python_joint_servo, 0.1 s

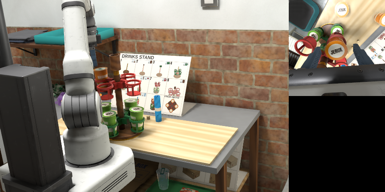R joints -37 20 94 -3 68 86, 482 301 332, 1 -6 -100, 74 67 -3, 75. Torso joints 538. Camera -749 -794 714, 78 54 -32, 54 -84 -8
arm.servo_j([-0.643, 0.344, 1.647, -0.057, 1.179, 1.506])
arm.gripper.move(0.075)
torso.move(0.538)

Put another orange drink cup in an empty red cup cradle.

arm.servo_j([-0.713, 0.341, 1.638, -0.097, 1.166, 1.406])
